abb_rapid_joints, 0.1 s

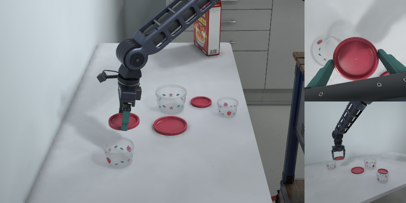R joints -30 56 -4 66 0 48 18, 990 362 114, 17 3 -99, 17 -98 0, 102. Camera 801 1687 866, 6 -89 -46, -100 -5 -3
MoveAbsJ [-30.2,56.4,-3.9,65.9,0.5,48.2,18.1], vmax, fine, tool0;
g_MoveTo 101.6;

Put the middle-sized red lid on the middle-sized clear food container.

MoveAbsJ [-32.7,60.7,-4.2,57.8,0.3,52.2,20.8], vmax, fine, tool0;
g_MoveTo 98.8;
